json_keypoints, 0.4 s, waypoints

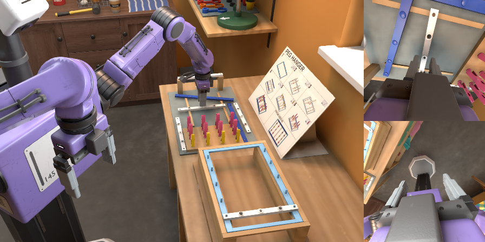R 345 -97 424, 0 0 -100, 0 -100 0, 94. L 167 722 58, 0 0 -100, 63 -78 0, 30. Base. Camera 752 -411 910, -42 68 -60, 86 51 -2
{"right": {"points": [345.5, -96.8, 544.3, 345.5, -39.8, 424.3, 345.5, -153.8, 424.3]}, "left": {"points": [166.7, 721.8, 177.6, 182.8, 702.3, 57.6, 151.5, 741.4, 57.5]}, "base": [0.0, 0.0, 0.000]}

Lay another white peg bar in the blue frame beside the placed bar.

{"right": {"points": [345.5, -97.0, 544.2, 345.5, -40.0, 424.2, 345.5, -154.0, 424.2]}, "left": {"points": [166.5, 722.0, 148.8, 182.6, 702.5, 28.9, 151.3, 741.5, 28.8]}}
